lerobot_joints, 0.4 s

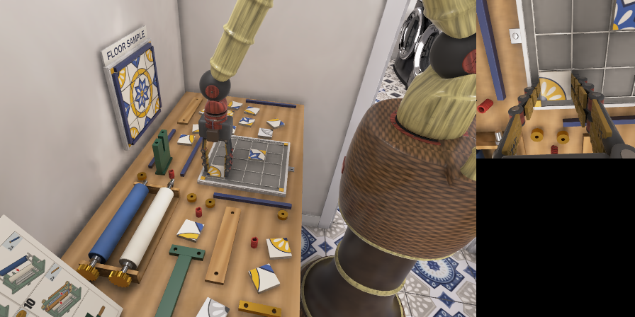R joints -13 35 33 88 0 24 -87, 580 125 39, -1 0 -100, -99 -17 1, 54. Torso joints 366. Base. Camera 283 793 646, 25 -75 -62, -94 -34 3
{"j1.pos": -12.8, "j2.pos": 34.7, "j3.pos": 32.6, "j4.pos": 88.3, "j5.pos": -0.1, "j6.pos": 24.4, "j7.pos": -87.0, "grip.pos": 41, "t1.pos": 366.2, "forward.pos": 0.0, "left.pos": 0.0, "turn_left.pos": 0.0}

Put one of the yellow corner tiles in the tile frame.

{"j1.pos": -12.7, "j2.pos": 34.8, "j3.pos": 32.6, "j4.pos": 88.2, "j5.pos": 0.0, "j6.pos": 24.5, "j7.pos": -87.1, "grip.pos": 52, "t1.pos": 366.2, "forward.pos": 0.0, "left.pos": 0.0, "turn_left.pos": 0.0}
